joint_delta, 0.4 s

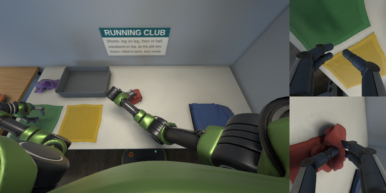R joints -44 23 72 -15 -95 94, 549 32 841, 51 -64 -58, 36 -45 82, 0, tips 0 -5 140, 12 12 145, -12 12 146. L joints 59 27 85 44 -115 95, 407 635 928, 0 0 -100, 72 -69 0, 20, tips 0 19 145, 12 -18 147, -12 -18 147. Torso joints 631. Base. Camera 99 -4 1619, 48 -6 -87, -11 -99 0

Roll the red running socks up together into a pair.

R497498501498502495499t500512494i500485493m500485493 L500500500500500500501t500500500i500501500m500500500 B500500500
